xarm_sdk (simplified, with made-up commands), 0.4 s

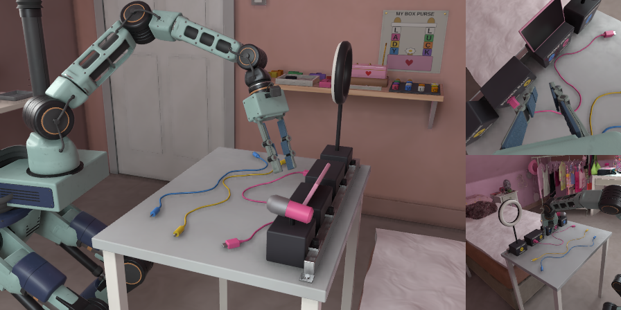R 655 50 85, 36 -32 -87, -66 -75 0, 33. Base. Camera 799 -1041 488, -23 92 -33, 97 24 0
arm.set_servo_cartesian([655.0, 49.8, 85.5, 179.9, -29.1, -41.4])
arm.set_gripper_position(205)
base.move(0.0, 0.0, 0.0)

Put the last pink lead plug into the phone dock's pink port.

arm.set_servo_cartesian([647.1, 0.2, 84.1, 179.8, -25.6, -59.0])
base.move(-0.1, 0.0, 0.0)
